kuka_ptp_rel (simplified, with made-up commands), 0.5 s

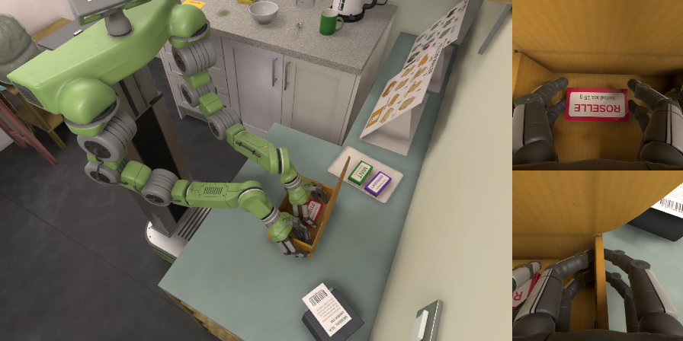R joints -15 -25 74 57 2 -69 124, 642 -109 37, 76 -4 -65, 1 -100 8, 2, tips 19 -8 145, 18 10 146, -18 9 145, -18 -10 145. L joints -23 -11 71 50 14 -93 141, 621 32 33, 57 1 -82, 3 -100 0, 87, tips 18 52 147, 18 -51 146, -18 -55 146, -18 55 146. Torso joints 581. Base. Camera 715 -492 976, -31 50 -81, 88 48 -4

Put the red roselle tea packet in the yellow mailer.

R: PTP_REL {A1 -0.01, A2 0.08, A3 -0.04, A4 -0.06, A5 -0.01, A6 0.00, A7 0.01}
R: GRIP(0.0)
L: PTP_REL {A1 -0.05, A2 -0.07, A3 -0.45, A4 -0.09, A5 -0.35, A6 0.74, A7 -0.11}
L: GRIP(101.5)
L: SET_thumb({thumb_x 0.0, thumb_y 10.1, thumb_z 0.1})
L: SET_index({index_x 0.0, index_y -9.3, index_z 0.0})
L: SET_middle({middle_x 0.0, middle_y -6.8, middle_z 2.4})
L: SET_ring({ring_x 0.0, ring_y 7.3, ring_z 2.3})
